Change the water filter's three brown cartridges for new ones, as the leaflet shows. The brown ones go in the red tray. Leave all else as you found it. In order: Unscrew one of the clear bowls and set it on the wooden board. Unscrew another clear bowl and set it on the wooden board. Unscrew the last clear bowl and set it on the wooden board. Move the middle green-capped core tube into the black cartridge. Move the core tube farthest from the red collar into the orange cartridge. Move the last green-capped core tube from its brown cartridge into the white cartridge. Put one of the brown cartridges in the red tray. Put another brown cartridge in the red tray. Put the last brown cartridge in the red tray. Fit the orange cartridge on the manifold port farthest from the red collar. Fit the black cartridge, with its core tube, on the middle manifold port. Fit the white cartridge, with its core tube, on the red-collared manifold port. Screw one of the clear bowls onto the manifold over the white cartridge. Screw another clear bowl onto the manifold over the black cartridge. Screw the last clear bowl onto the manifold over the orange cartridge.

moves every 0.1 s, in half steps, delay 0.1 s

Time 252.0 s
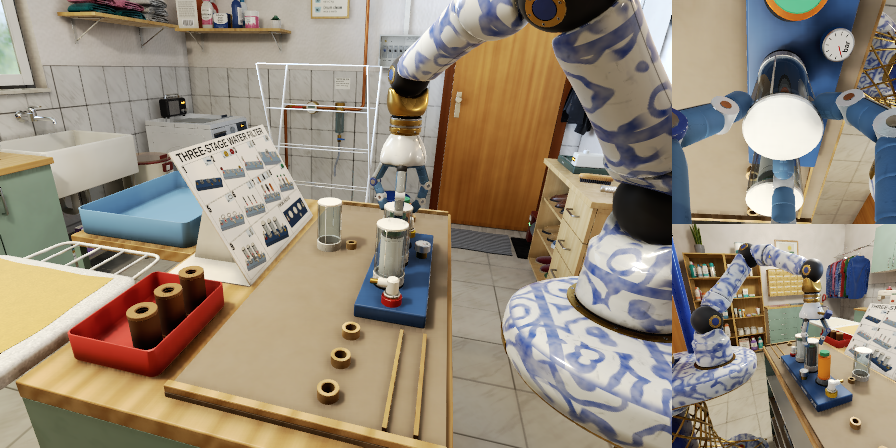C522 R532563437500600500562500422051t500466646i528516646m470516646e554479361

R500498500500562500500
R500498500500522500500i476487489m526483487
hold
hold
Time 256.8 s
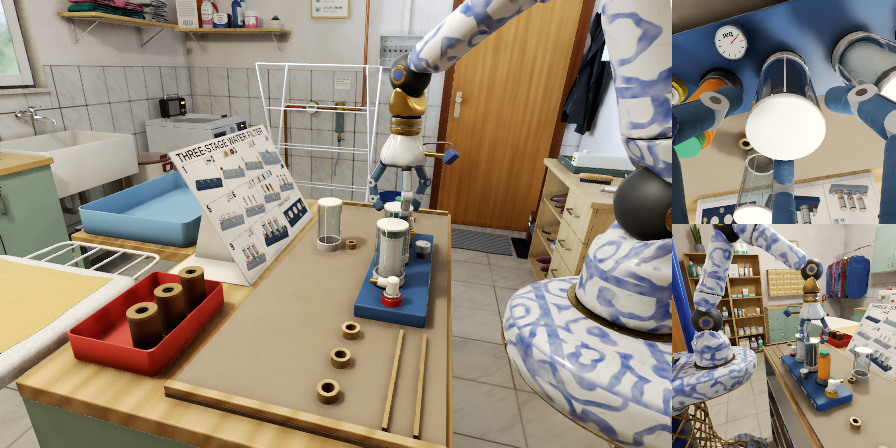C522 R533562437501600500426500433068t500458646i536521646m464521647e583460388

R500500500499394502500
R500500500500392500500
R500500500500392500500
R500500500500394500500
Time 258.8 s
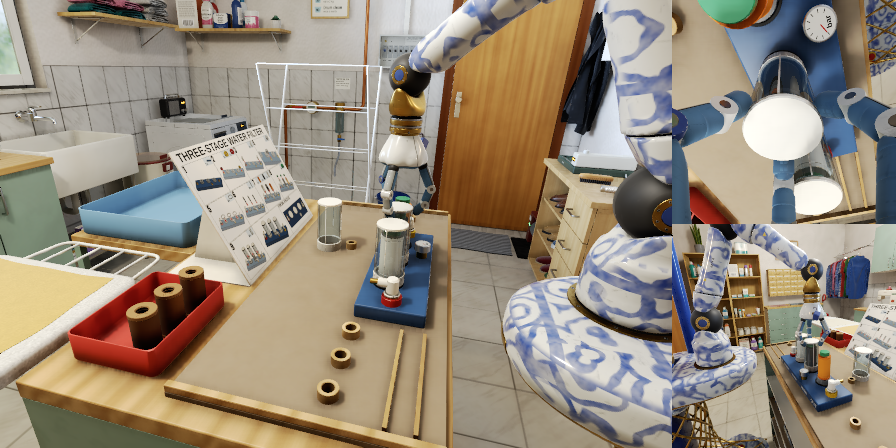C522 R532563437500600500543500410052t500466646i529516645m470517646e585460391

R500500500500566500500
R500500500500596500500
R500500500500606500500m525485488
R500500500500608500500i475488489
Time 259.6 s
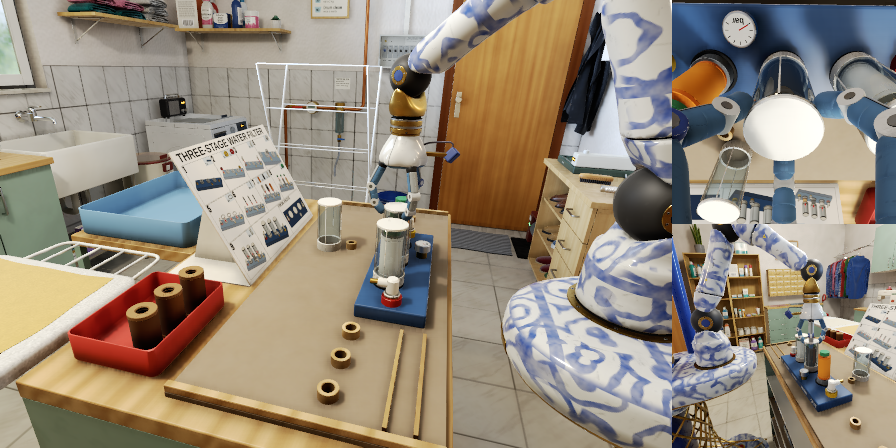C522 R532563437500600500417500444051t500467646i529516645m470517646e583460388

R502500501500608500500e488502484
R502500501502606501500
R502500501501606498500
R502500501500608500500
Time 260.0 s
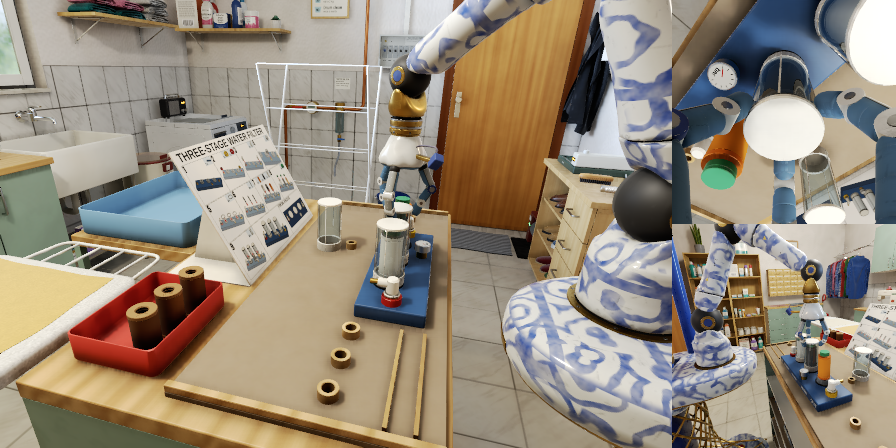C522 R532563437500600500402500521051t500467646i529516645m470518646e580461385

R502500501500608500500
R502500501501606498500
R502500501501606498500
R502500501502608501500e482506479
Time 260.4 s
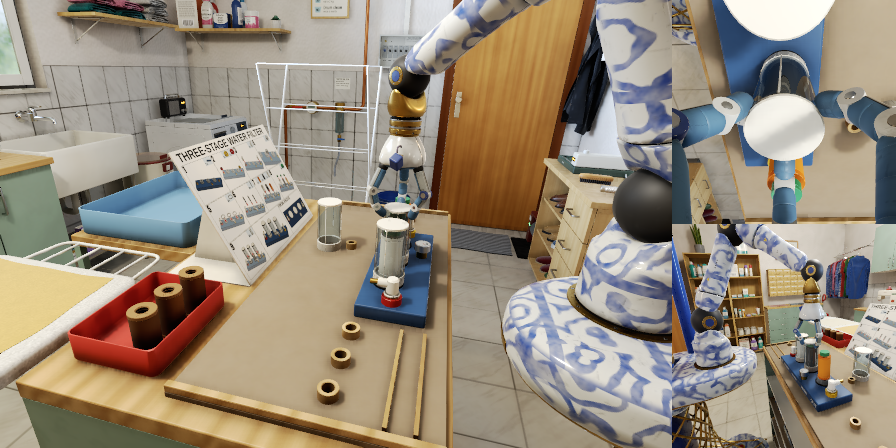C522 R532563437500600500439500579051t500467646i529516645m471517646e578461383

R503500502500608500500
R503498499501608498500
R503498499501606498500
R503500499500606500500
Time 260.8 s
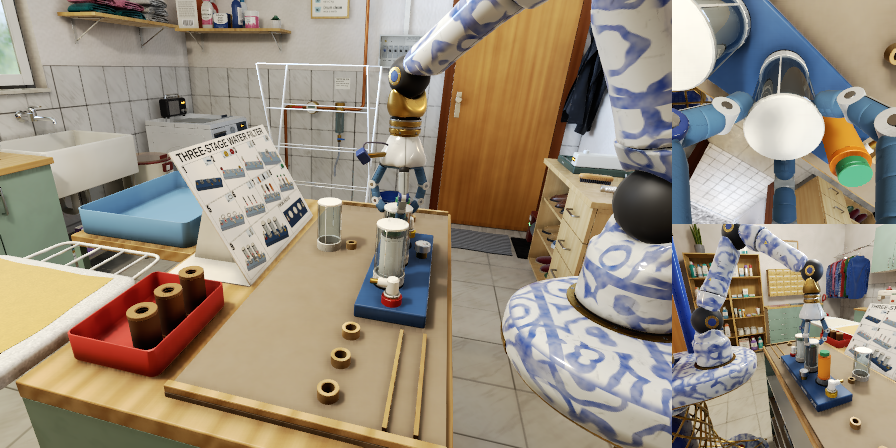C522 R532563437500600500515500599051t500467646i529516645m471518646e574463379

R503500499500608500500i474489489m524484489
R503498499501608498500e468520468
R503498499501606498500
R504498497500606500500
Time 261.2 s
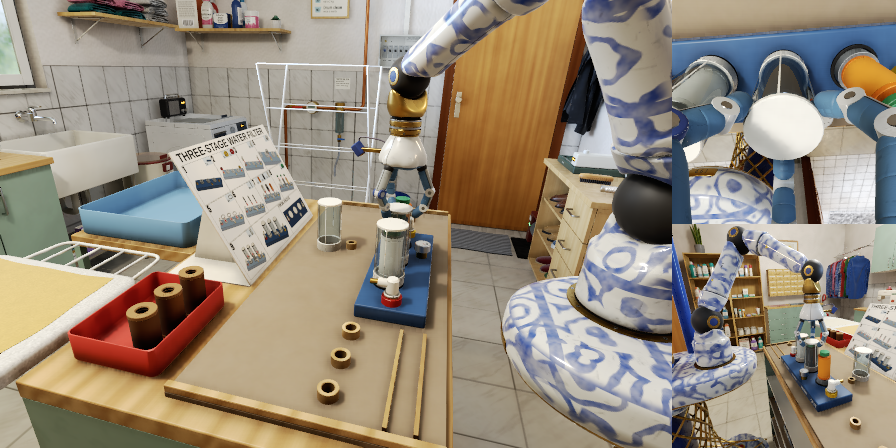C522 R532563437500600500587500549051t500467646i529516645m470517646e567467372

R504500497500608500500
R504498497501608498500
R501498498501606498500
R501500498500606500500e458540469
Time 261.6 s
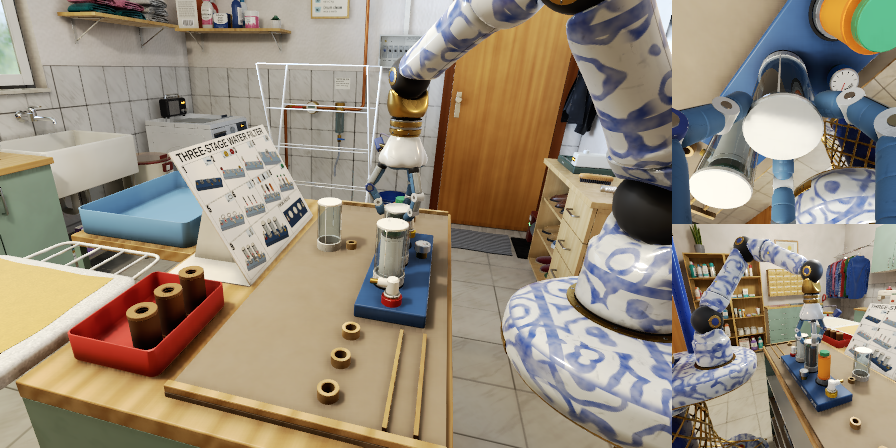C522 R532563437500600500596500471051t500467646i529516645m470517646e560473365

R501500498500608500500
R501498498500608500500
R501498498500606500500
R501498498500582500500
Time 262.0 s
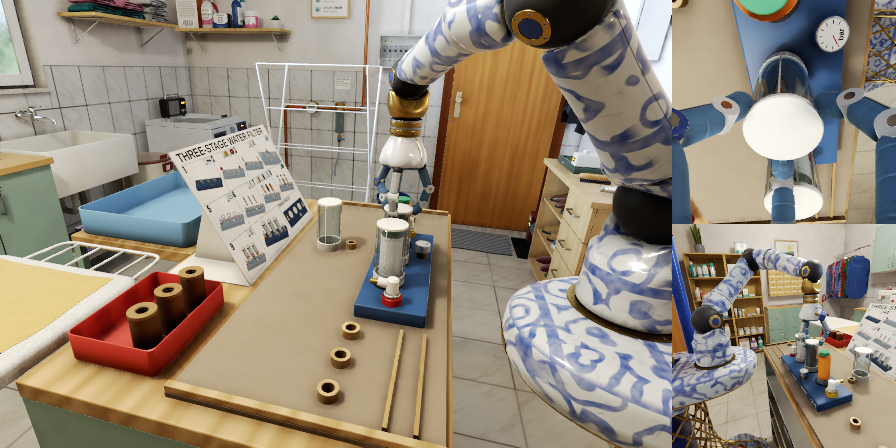C522 R532564437500600500546500411051t500466646i529516645m470517646e551482360

R501498498500540500500
Ri472491489
hold
Ri471493488m522483489
Rt500510497i485495496m512491496
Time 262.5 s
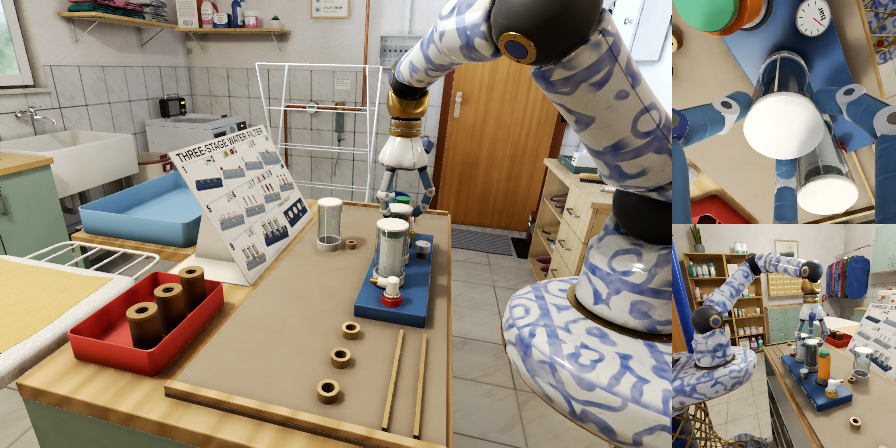C522 R532563437500600500530500405053t500465646i532514646m472519646e550484359

Rt500499500i500499500m501500500
Ri501500500m499500500
R503500499500502500500t500499500i501501500m499501500
R502500501t500499500i501502500m498501500
Rt500498500i502502500m498501500
Rt500494500i504505500m493503500
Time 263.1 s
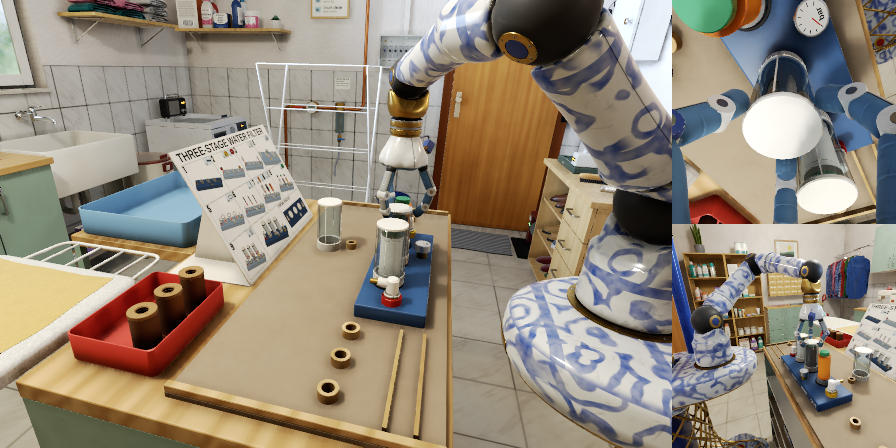C522 R532563437500600500529500404058t500463646i533515646m469520646e550484359

Rt500494500i504505500m494502500
Rt500496500i503505500m495501500
hold
R500490500e495506497
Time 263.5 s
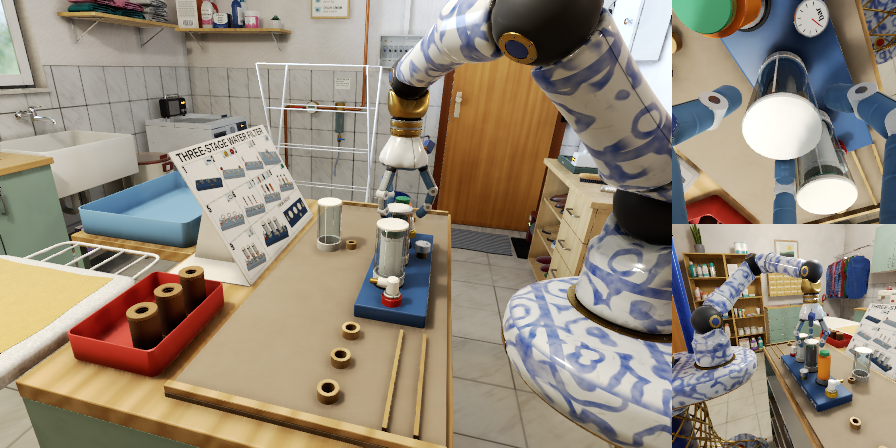C522 R532563437500600500529500404069t500457646i537520646m464522646e550484359

R500472500e491514492
R497466501500478500500e497504496
R495474504498436499500e516478512
R492482509498406499500e528462523
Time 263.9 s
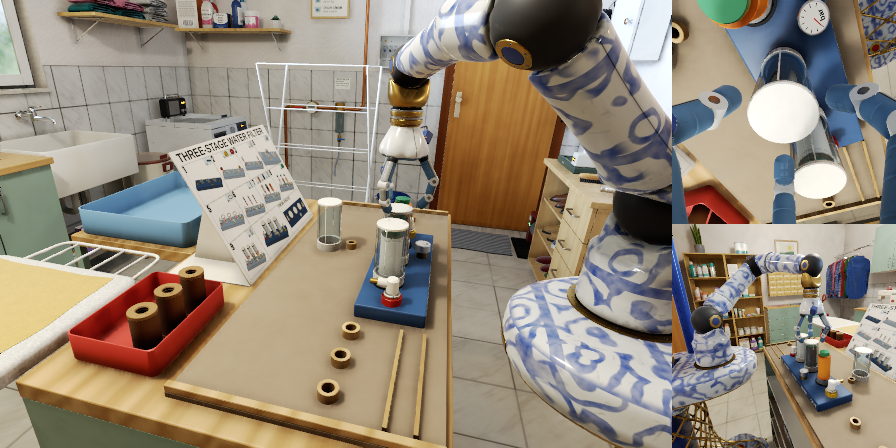C522 R532558437500600500549500413070t500457646i537521646m463521646e550484359

R492484509500396500500e540452527
R491484508500396500500e544450532
R490486510500396500500
R484494516499396502500
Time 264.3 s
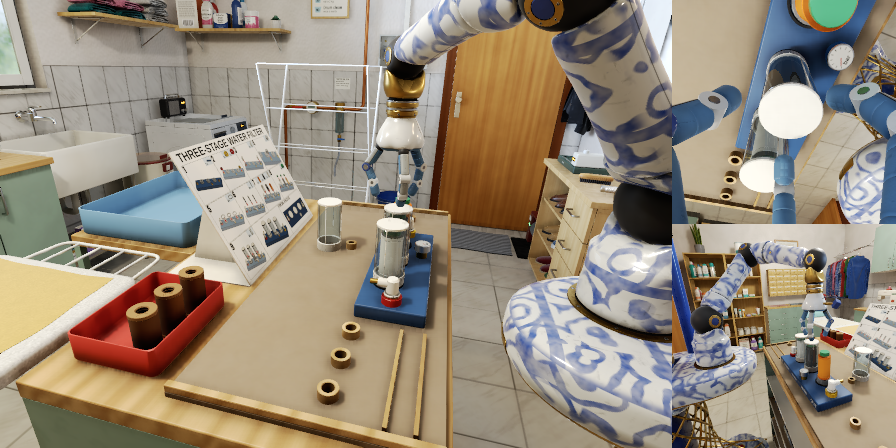C522 R530555440500600500596500473070t500457646i537521646m463521646e559474366

R479502520499398502500
R476504523500398500500
R476504523500396500500
R476506523499396502500
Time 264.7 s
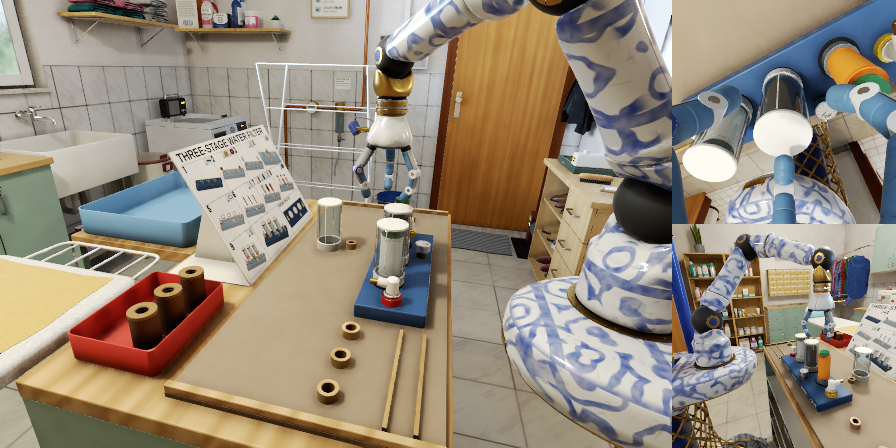C522 R525555444501600500587500549070t500457646i537521646m463521646e562471375

R476508523499398502500e500502537
R475508525499398502500e495506534
R473506524499396502500
R474506526499396502500
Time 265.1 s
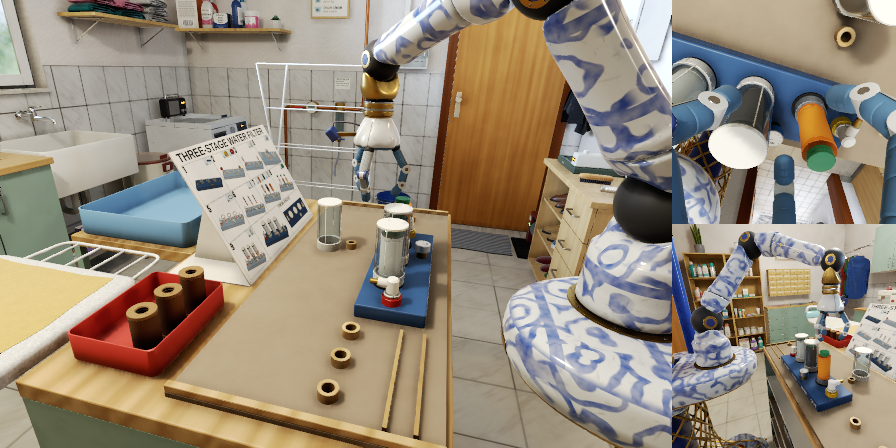C522 R519557449500600499528500596070t500457646i537521646m463521646e561472384

R474508526499396502500
R473508524499396502500
R473508524501396503500
R475508525501398503500
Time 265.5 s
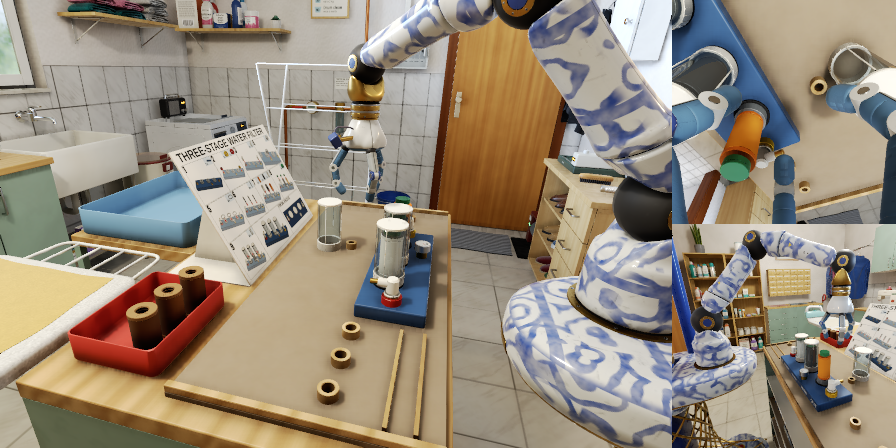C522 R513558455500600500452500588070t500457646i537521646m463521646e560474392

R475508525500398500500e490518534
R475506525500396500500e490520534
R475506525499396502500e494518536
R475506525499396502500
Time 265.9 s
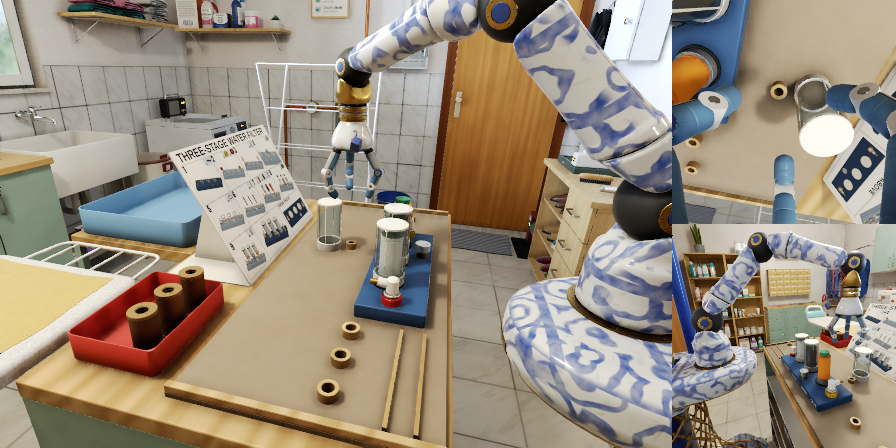C522 R508560460501600500404501529070t500457646i537521646m463521646e558478400

R476508523499396502500
R476508523499396502500
R477506521501398503500
R479506520501398503500
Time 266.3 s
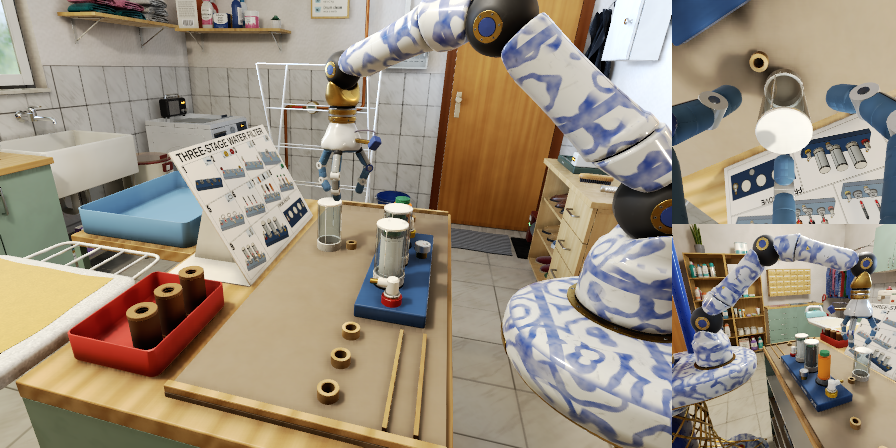C522 R502561465500600500412500453070t500457646i537521646m463521646e557482408

R482504515499396502500
R485504514499396502500
R489502512501396503500e499512518
R491502508502396501500e500510516
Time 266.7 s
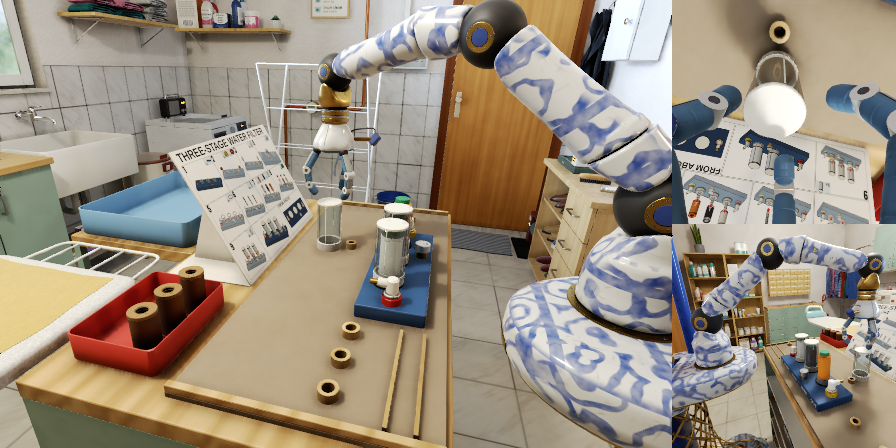C522 R499562469500600499471499404070t500457646i537521646m463521646e557486414

R489502508502398501500e503510520
R493502508499420502500e502508517
R497502505499462502500e501504507
R500500500
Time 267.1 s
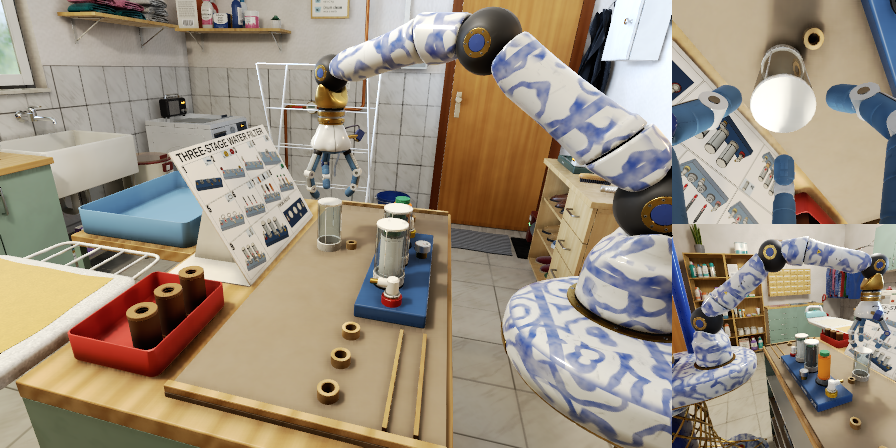C522 R497563470500600499526499403070t500457646i537521646m463521646e557488417

R500498500500500500500
R500498500
hold
R500508500t500499500i501501500m499501500
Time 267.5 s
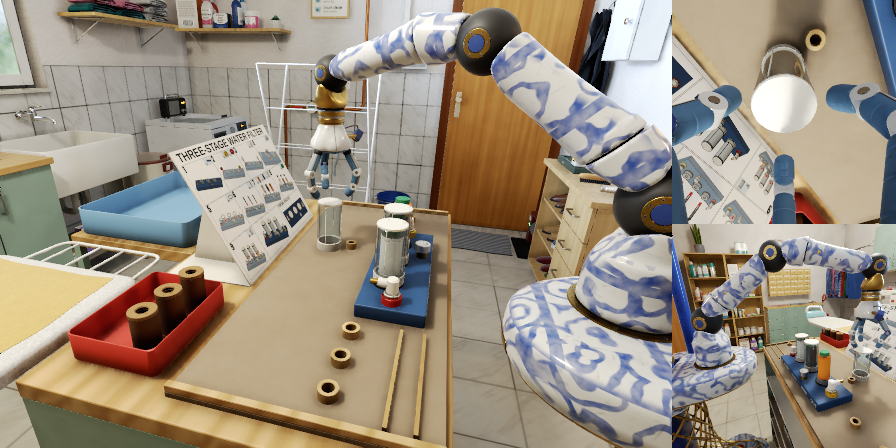C522 R497563470500600499526499403070t500457646i537521646m463521646e557488417

R503526499
R502538501
R502538501502500501500m499500500
R502530501
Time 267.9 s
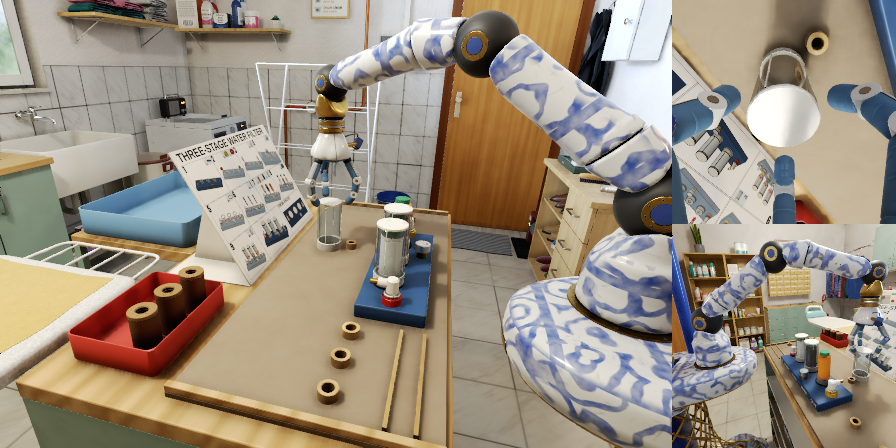C522 R497570470500600500526500403071t500457646i538522646m462522646e557489418

R501514498
hold
hold
hold
Rt500505500i495498500m505497500
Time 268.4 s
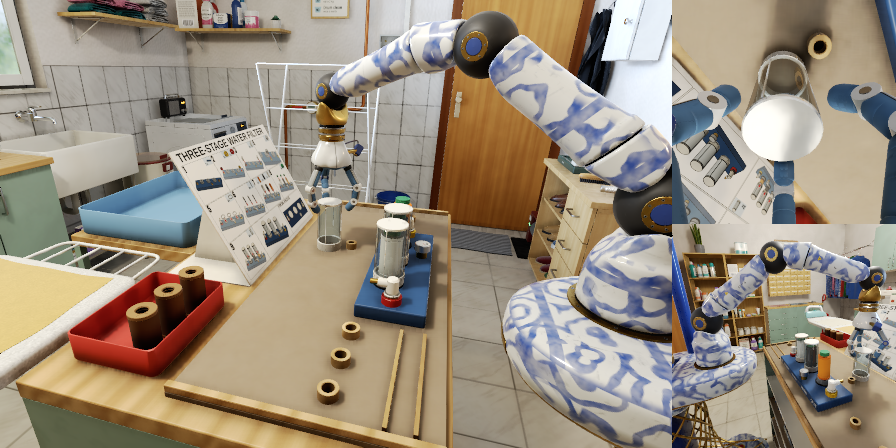C522 R498571470500600500526500403072t500457646i538522646m462522646e557489418

Rt500511500i491495500m509495500
Rt500511500i490495500m510494500
Rt500501500i499500500m501499500
Rt500505499i493496499m508495498
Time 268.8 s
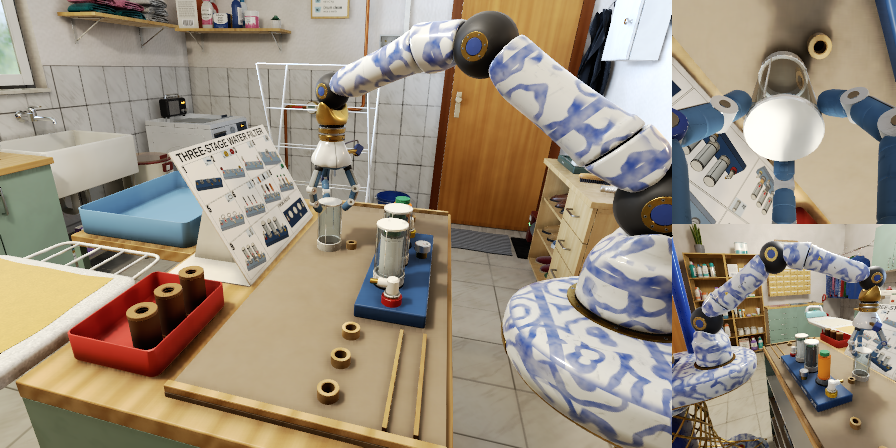C522 R498571470500600500526500403057t500464646i531518646m468518647e557489418

Rt500514495i483490494m518489493
Rt500522492i474485488m527484487
Rm526485488
R500488500t500519493i476486489
R500470500m525486489
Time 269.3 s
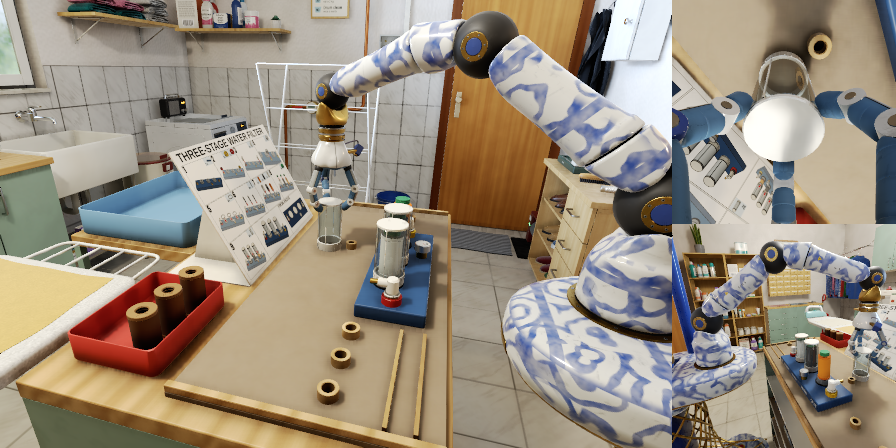C522 R497571470500600500526500403051t500467646i529517645m471517646e557489418

R507446499
R522426494
R538416489
R554416485
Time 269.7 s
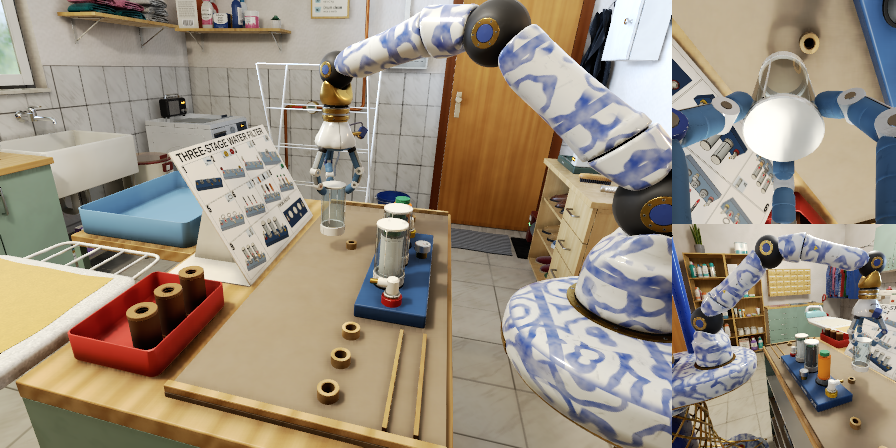C522 R502557469499600500526501403051t500467646i529516645m471517646e562482415

R563418482
R565420482
R571426480
R576434479
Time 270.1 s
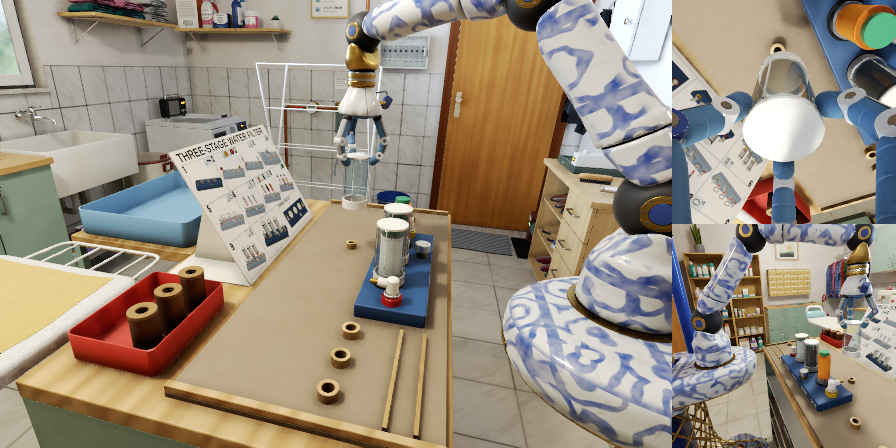C522 R516540465499600501526501403051t500467646i529516645m471517646e574469408

R582448477
R586468477
R578484480
R558494482
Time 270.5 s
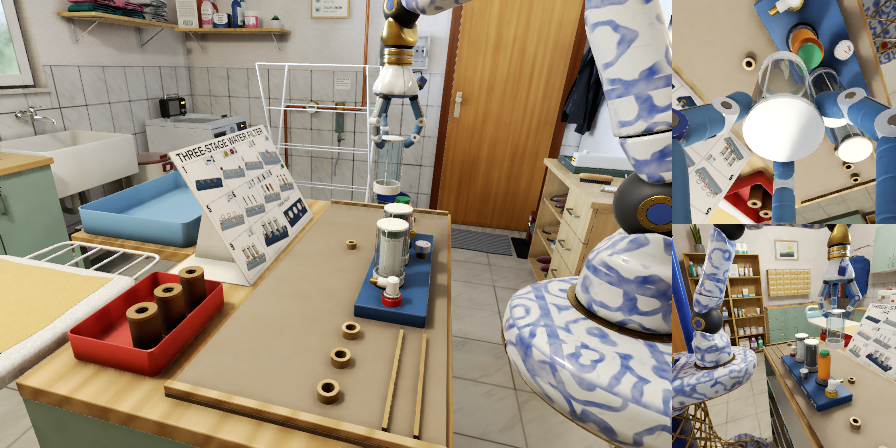C522 R534532460499600501526501403051t500467646i529516645m471517646e588461400

R534498489
R514500496
R503500499499500497500
R500500500
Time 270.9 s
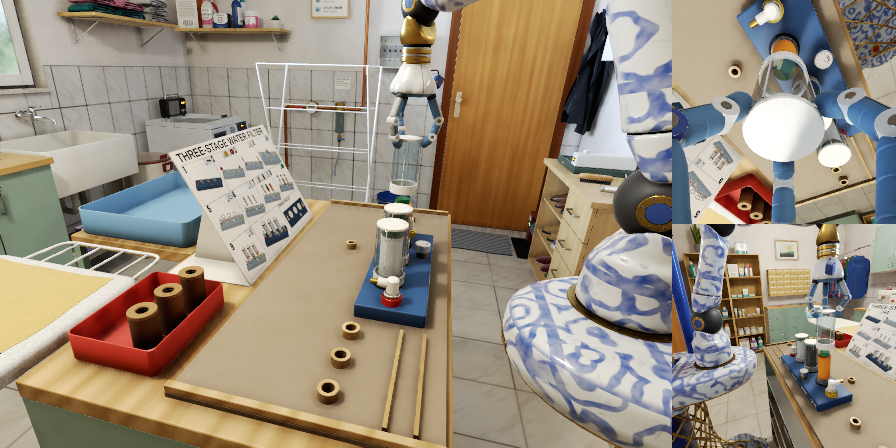C522 R538532459499600500526500403051t500467646i529516645m471517646e591459398

hold
R500508500
R500526500i475488489
R500546500
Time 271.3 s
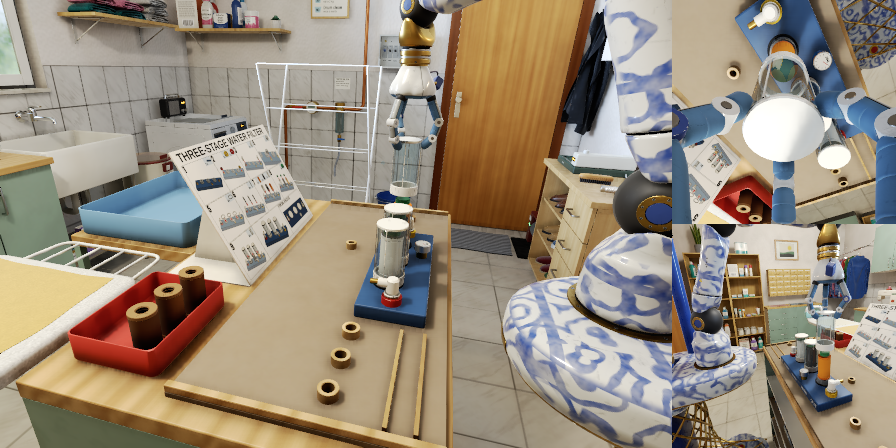C522 R538535459500600500526500403051t500467646i529517645m471517646e590460398

R500566500
R500576500
R500580500
R501572498
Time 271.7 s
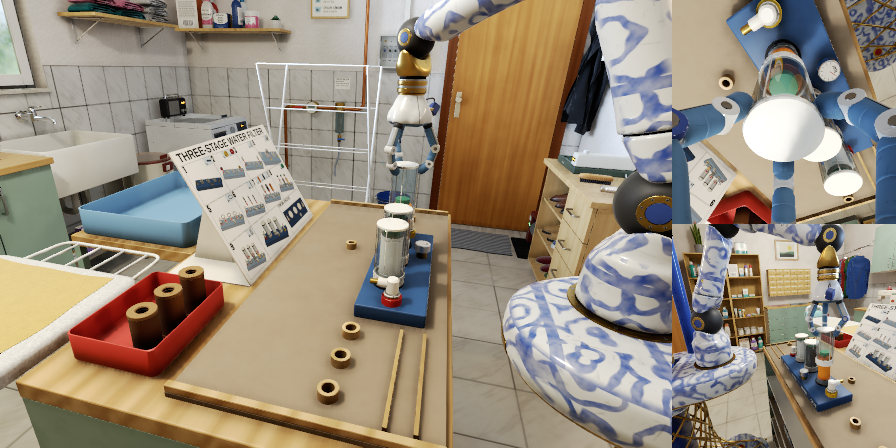C522 R538551459500600500526500403051t500467646i529517645m470517646e587461401

R501556498
R501540498
R503530499
R502518501
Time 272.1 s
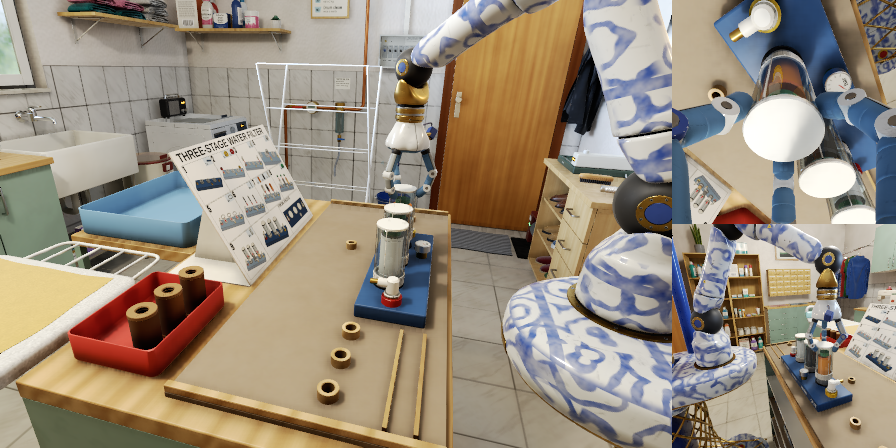C522 R538561459500600500526500403051t500467646i529517645m470517646e585463403

R500508500
hold
hold
R499502497500544500500
R499502497500588500500
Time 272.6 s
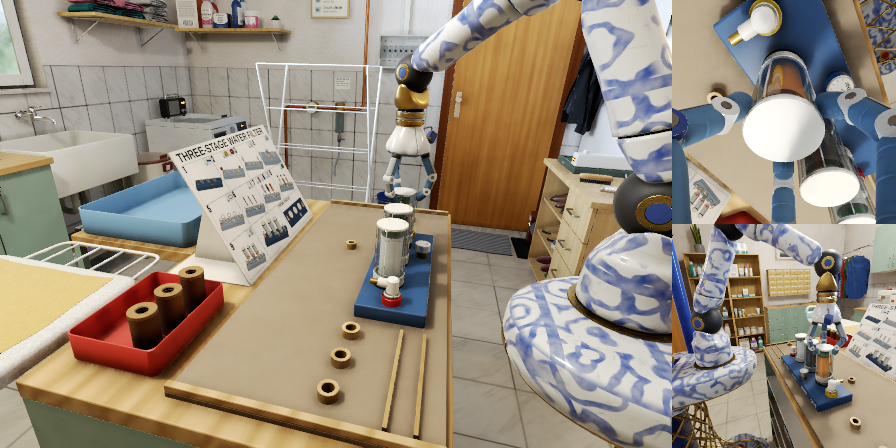C522 R538562459500600500522500402051t500467646i529517645m471517646e585463403

R499502497500606500500e482502487
R499502497498608499500
R499502497498608499500
R500502500501608498500
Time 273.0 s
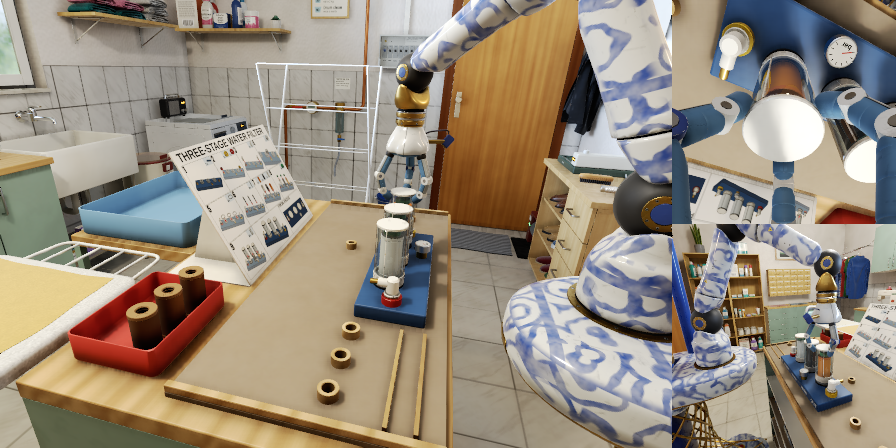C522 R538562459500600500447500415051t500467646i529517645m470517646e582463401

R498502499501610498500
R499502497500610500500
R501502498500608500500
R500502500501608498500
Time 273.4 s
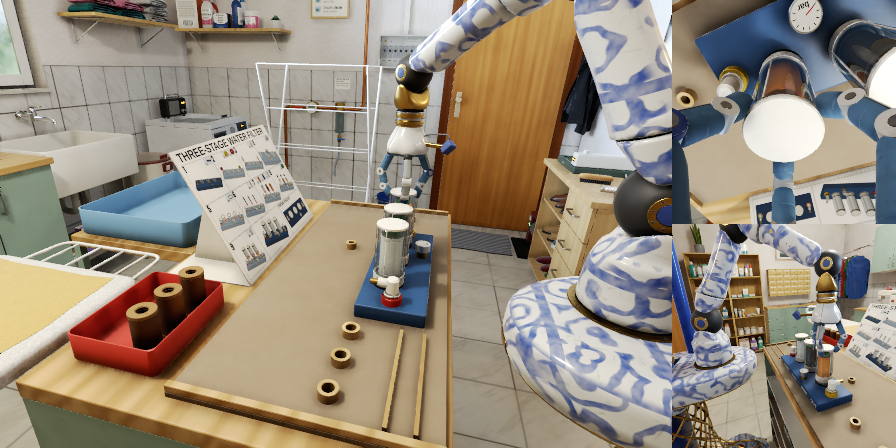C522 R538562459500600500402500479051t500467646i529517645m470517646e579464398

R498502499499608497500
R500502500500608500500
R500502500500608500500
R501502498500608500500e478508483
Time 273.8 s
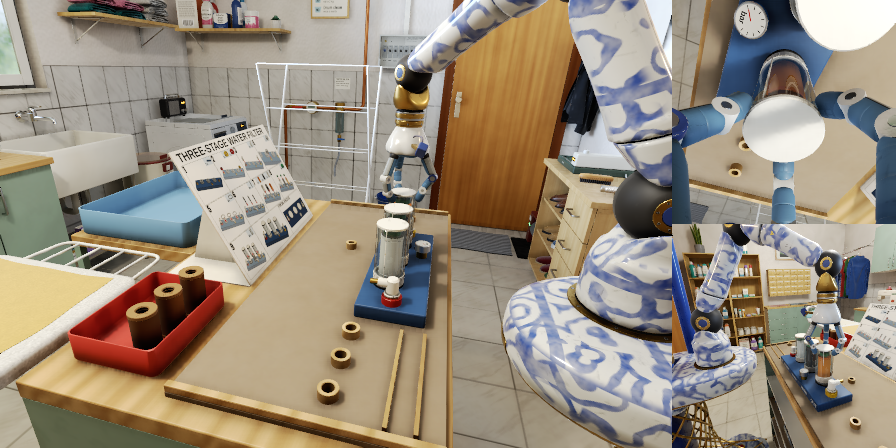C522 R538562459500600500412500547051t500467645i529517645m470517646e577464397

R500502500501610498500
R501500498501610498500
R501500498500608500500
R501502498500608500500
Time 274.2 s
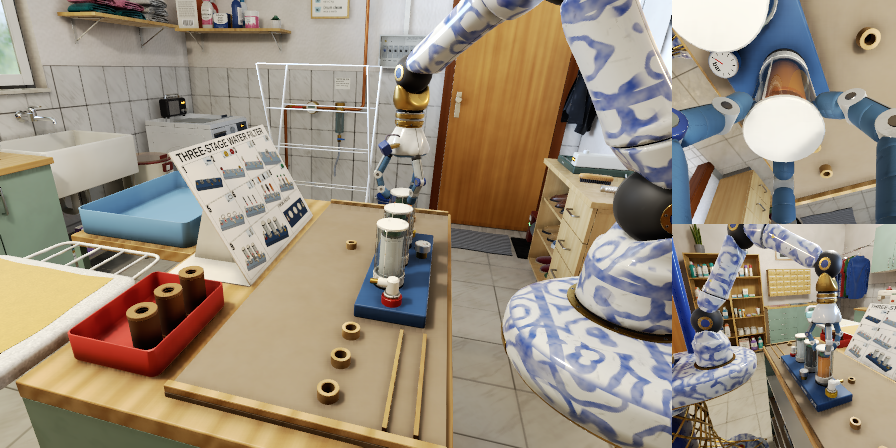C522 R538562459500600500483500599051t500467645i529517645m471517646e571466393

R501500498501608498500
R501500498501608498500
R501500498500608500500
R501500498500608500500e467518481
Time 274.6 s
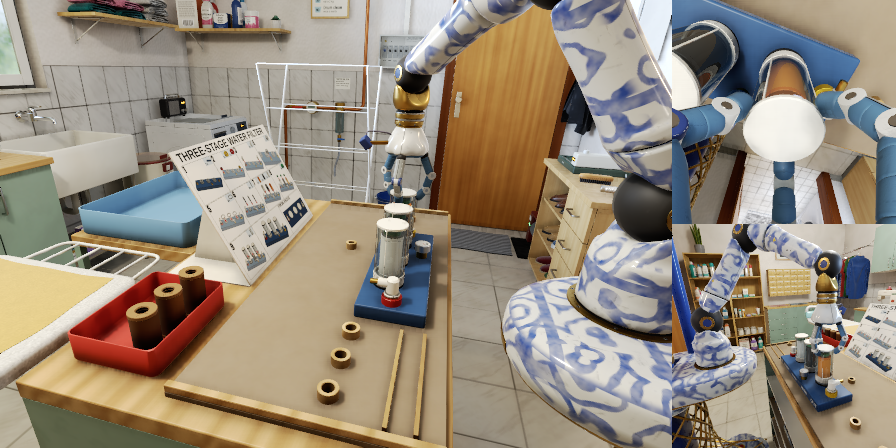C522 R538562459500600500551500586051t500467645i529517645m471517646e568468390

R501500498500608500500
R501500498501608498500
R501500498501608498500
R501500498500608500500
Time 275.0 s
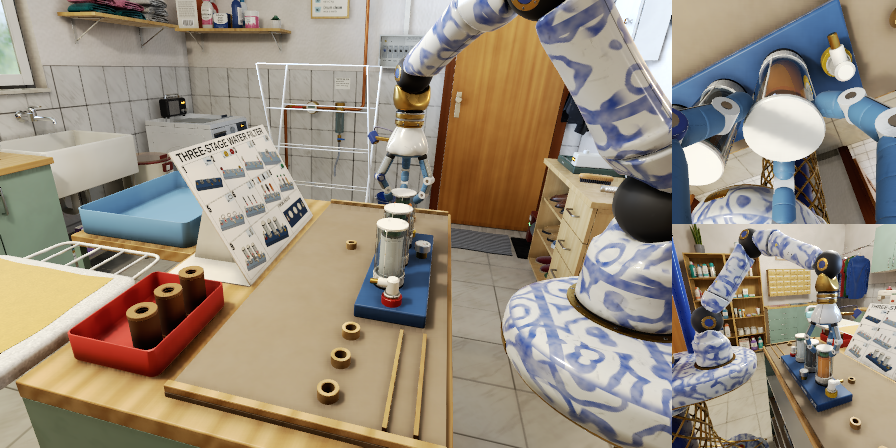C522 R538562459500600500599500513051t500467645i529517645m471517646e559473385

R501500498500608500500
R501500498501606498500
R501500498501606498500e461536480
R501500498500606500500
